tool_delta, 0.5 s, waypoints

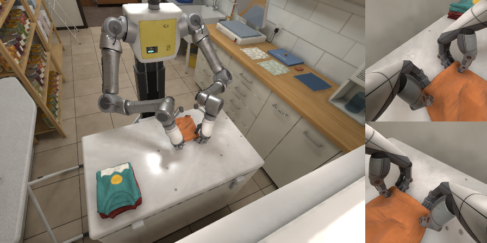R 46 795 565, 7 91 41, 47 33 -82, 24, tips 15 30 134, 25 71 136, 6 69 136, -11 71 131. L 147 794 603, -29 91 30, -8 -33 94, 25, tips 15 -30 134, 25 -71 135, 7 -71 135, -11 -72 131. Base. Camera 829, 6 74 66, 100 -9 0

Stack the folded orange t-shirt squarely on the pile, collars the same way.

R500495504501499500484t501506500i500489500m500490500r500492500 L500506505500501501485t501495501i500509500m500510500r500508500 B500500500
